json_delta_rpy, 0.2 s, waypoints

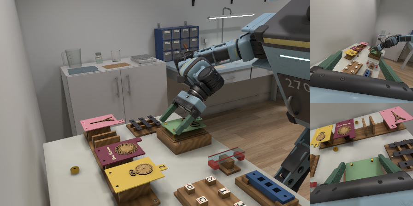R 529 -194 76, 78 1 -63, 1 -100 0, 99. L 433 292 285, 47 -87 -13, -88 -45 -17, 110. Base. Camera 890 516 451, -37 -86 -35, -91 42 -6

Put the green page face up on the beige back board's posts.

{"right": {"position": {"x": 2.0, "y": -0.5, "z": -3.0}, "rotation": {"roll": 0.1, "pitch": 0.3, "yaw": 0.0}, "grip": 0.81}, "base": {"forward": -0.2, "left": -0.2, "turn_left": 0.0}}
